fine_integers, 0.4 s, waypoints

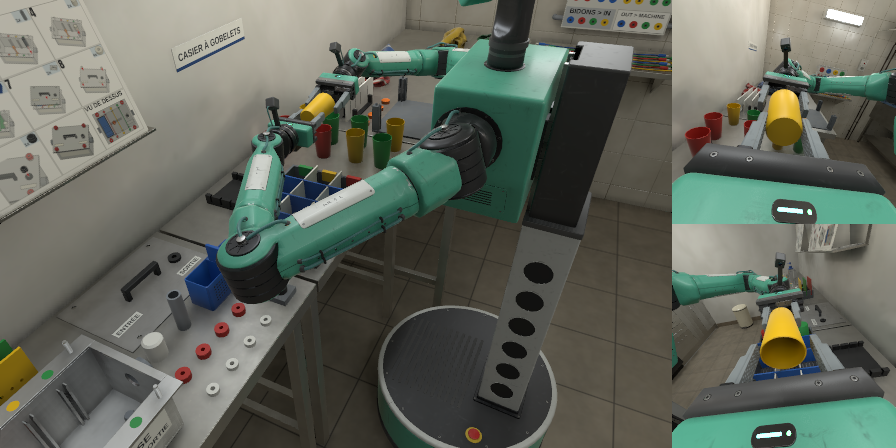R 504 -19 1103, -5 98 -21, 100 5 0, 74. L 499 53 1105, 6 -100 0, -100 -6 1, 48. Base. Camera -105 993 1618, 40 -68 -61, -88 -48 -4
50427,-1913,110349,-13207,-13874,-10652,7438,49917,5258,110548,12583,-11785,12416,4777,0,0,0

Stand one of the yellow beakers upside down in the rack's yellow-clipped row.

51206,-3946,110380,-13520,-14192,-10394,7438,49716,7735,110388,12875,-11974,12191,3787,-3,-10,-4
